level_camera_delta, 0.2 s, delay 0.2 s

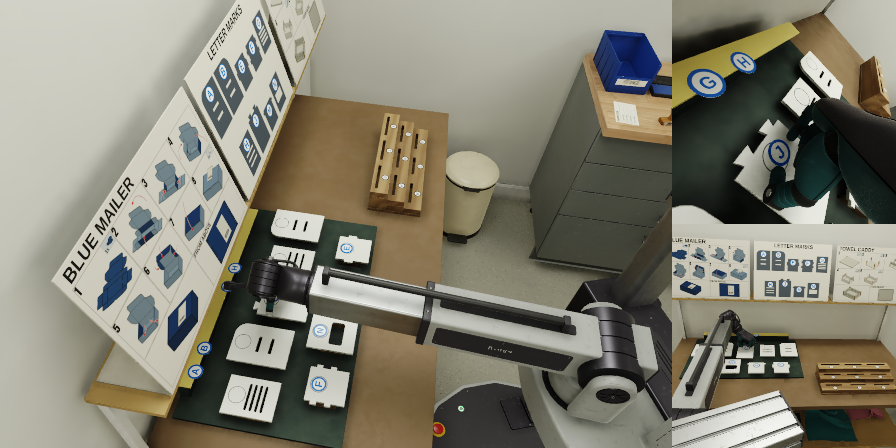R -129 1097 729, 0 100 -9, 9 9 99, 18, tips 16 21 106, 17 74 106, 7 36 85, -8 31 77, -18 32 69. Base. Camera 1139, 2 75 67, 100 -3 0

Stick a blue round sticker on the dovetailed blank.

R500500500500500500505t500497500i499504500m500501502r500500501l500500501 B500500500
